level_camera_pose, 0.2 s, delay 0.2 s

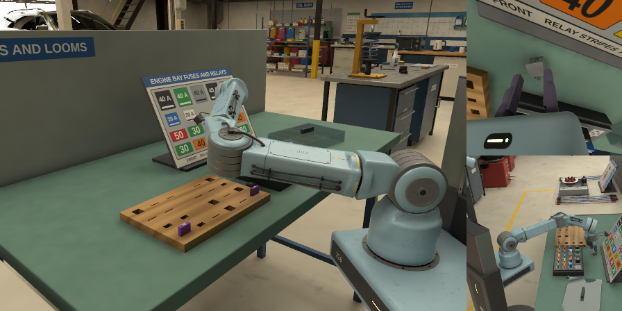R -44 380 1138, -20 98 3, 14 0 99, 35. Base. Camera 429, 0 33 95, 100 0 0
R489595534480598503514500599035 B500500500

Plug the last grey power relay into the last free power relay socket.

R488601535479598503516500599035
